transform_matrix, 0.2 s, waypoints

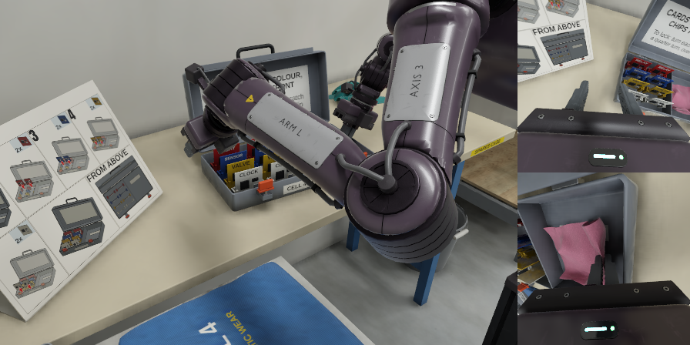R 502 -27 31, 3 46 -89, -5 -89 -46, 3. L 403 409 208, 71 -1 -71, 12 -98 13, 50. Base. Camera -329 722 638, 73 -44 -53, -51 -86 0
right matrix: 0.998 -0.055 0.032 0.502 -0.064 -0.887 0.456 -0.027 0.003 -0.458 -0.889 0.031; gripper: 0.003
left matrix: 0.697 0.120 0.707 0.403 0.176 -0.984 -0.006 0.409 0.695 0.128 -0.707 0.208; gripper: 0.050
base: 0.000 0.000 0.000

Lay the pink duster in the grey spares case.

right matrix: 0.997 -0.065 0.031 0.502 -0.072 -0.891 0.449 -0.028 -0.002 -0.450 -0.893 0.030; gripper: 0.018
left matrix: 0.697 0.120 0.707 0.404 0.175 -0.984 -0.006 0.409 0.695 0.128 -0.707 0.208
